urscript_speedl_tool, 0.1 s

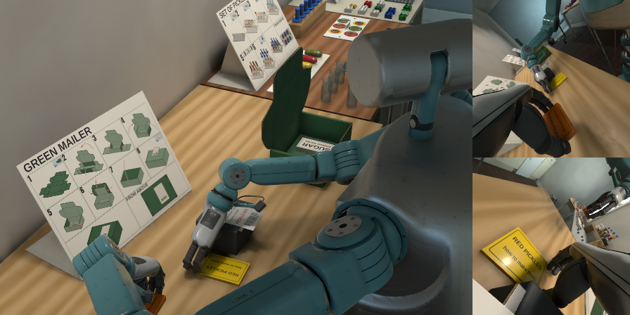R -90 1046 1139, -25 96 10, -45 -3 -89, 42, tips 15 18 125, 21 76 126, 4 75 126. L -177 928 887, 0 100 0, -36 0 -93, 65, tips 15 -5 124, 21 -86 125, 4 -86 126. Base. Camera 1912, 0 55 83, 100 0 0

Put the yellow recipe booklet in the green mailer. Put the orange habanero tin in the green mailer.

speedl(in_tool([0.107, -0.011, -0.029, 0.00, 0.00, 0.00]), a=5) # right
rq_move(142) # right
set_thumb([0.000, 0.000, 0.000]) # right
set_index([0.000, 0.000, 0.000]) # right
set_middle([0.000, 0.000, 0.000]) # right
speedl(in_tool([0.000, 0.000, 0.000, 0.00, 0.00, 0.00]), a=5) # left
rq_move(121) # left
set_thumb([0.000, 0.000, 0.000]) # left
set_index([0.000, 0.000, 0.000]) # left
set_middle([0.000, 0.000, 0.000]) # left
set_base([0.000, 0.000, 0.00])
